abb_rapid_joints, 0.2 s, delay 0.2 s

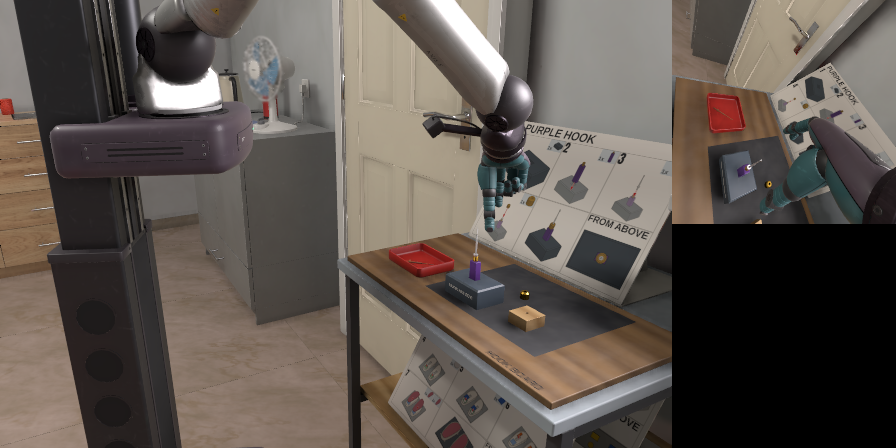R joints 44 64 41 90 11 34 -102, 566 -7 174, 5 7 -100, 34 94 8, 96, tips 15 -11 123, 23 105 124, 6 104 126, -10 40 66, -22 39 59. Torso joints 806. Base. Camera 274 -898 461, 3 95 -32, 100 -4 -3
MoveAbsJ [43.7,64.5,40.6,89.9,10.6,34.0,-102.2], vmax, fine, tool0;
g_MoveTo 96.0;
Set_thumb [14.8,-11.5,123.2];
Set_index [23.4,105.5,124.4];
Set_middle [6.2,104.2,125.6];
Set_ring [-9.5,40.1,65.6];
Set_little [-21.6,39.1,59.3];
Set_torso [805.6];
Set_base [0.0,0.0,0.0];

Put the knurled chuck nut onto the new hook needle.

MoveAbsJ [42.9,64.9,40.3,88.1,10.5,34.9,-101.8], vmax, fine, tool0;
g_MoveTo 75.3;
Set_thumb [14.8,4.2,124.1];
Set_index [23.6,93.8,125.3];
Set_middle [6.2,94.1,125.5];
Set_ring [-9.5,40.0,65.6];
Set_little [-21.4,39.1,59.3];
Set_base [-0.1,0.0,0.0];
